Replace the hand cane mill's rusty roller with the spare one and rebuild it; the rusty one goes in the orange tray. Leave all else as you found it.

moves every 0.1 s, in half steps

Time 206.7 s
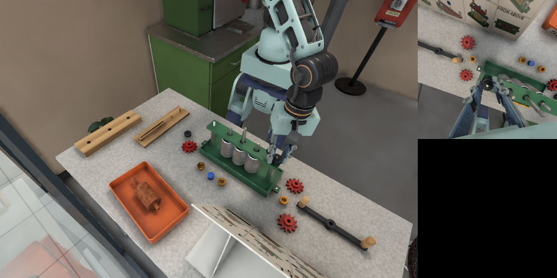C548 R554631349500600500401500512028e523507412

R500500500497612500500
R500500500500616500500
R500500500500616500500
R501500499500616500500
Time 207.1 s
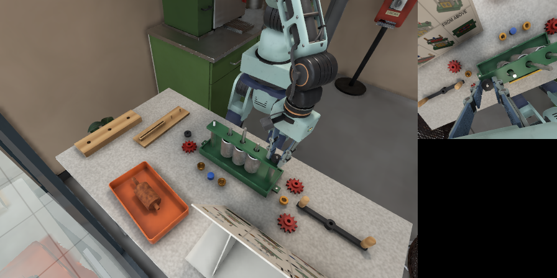C548 R554631350500600500444500583028e533501411

R501500499499616499500
R501500499497616500500
R501500499499616501500
R502500496497616500500
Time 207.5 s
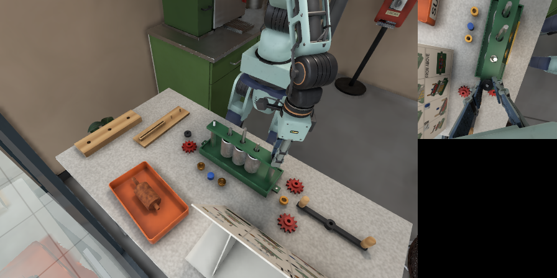C548 R554631350500600501529500596028e542498410

R502500496499614499500
R502500496497616500500
R502500496497616500500
R500500494497616500500
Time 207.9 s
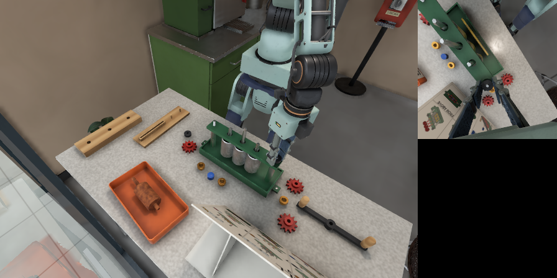C548 R554631350500600501592500539028e549496410

R500500494497616500500
R499500496497616500500
R499500496497616500500
R499498496500616500500
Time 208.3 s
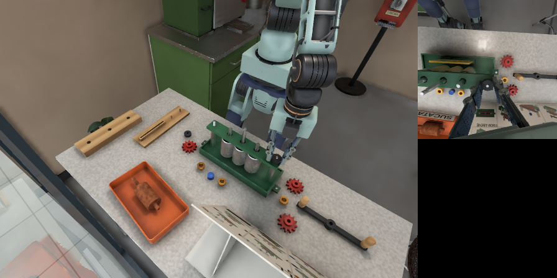C548 R555631350500600500593500464028e557495409

R497498494500616500500
R497498494497614500500
R496498496497616500500
R497498497499616501500
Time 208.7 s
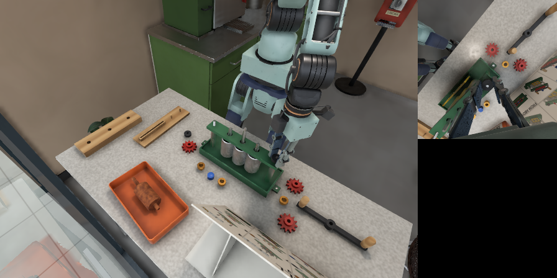C548 R555631350500600501532500405028e564495408

R497498497499616501500
R497498497499616501500
R496498498499616501500
R496498498500616500500
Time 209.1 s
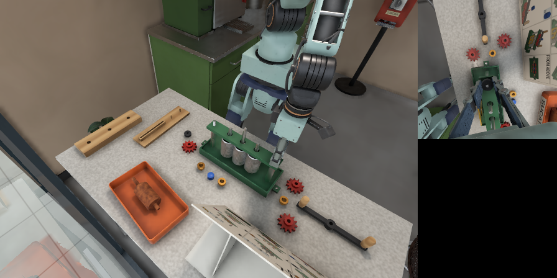C548 R555631350500600500439501421028e571496407

R497498500500616500500
R497498500500614500500
R497500500500616500500
R497500500500610500500
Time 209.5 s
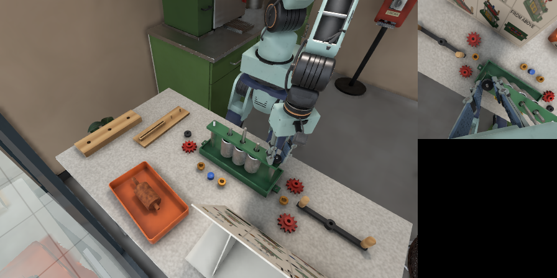C548 R554631350500600500401500485028e579498406

R499498501500568500500
hold
R500498500
R500498500500500500500
hold
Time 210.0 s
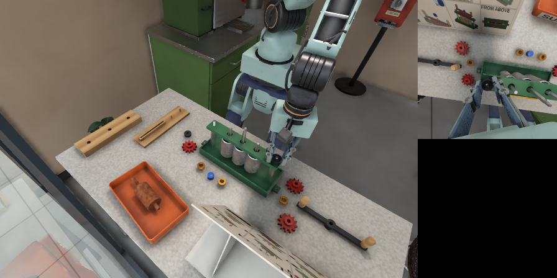C548 R554631350500600500404500526028e582498405

R500498500500500500512
hold
hold
hold
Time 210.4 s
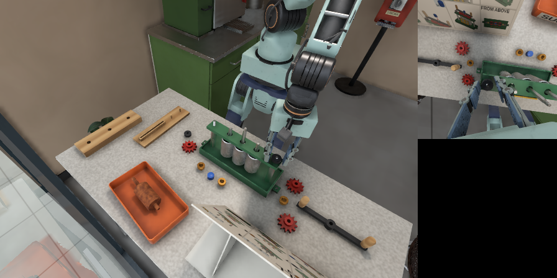C548 R554631350500600500404500526040e582498405

R500502500500492500500
R500502500500452500500
R499500501500408500500
R499500501500388500500
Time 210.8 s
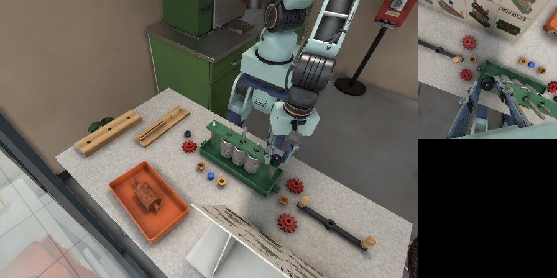C548 R554631350500600500400500491040e578497406

R500500500500384500500
R501500499499384501500
R500500500499386501500
R500500500501386501500
